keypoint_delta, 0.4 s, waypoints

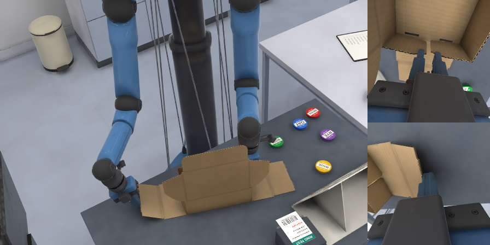R -313 1374 1021, 34 94 6, -92 35 -16, 0. L 95 1334 1103, -1 100 2, -18 -2 98, 18. Base. Camera 1412, -7 69 72, 99 11 0

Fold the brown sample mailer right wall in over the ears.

R521484501520489504521492505 L498515499501499507502500498 B500500500
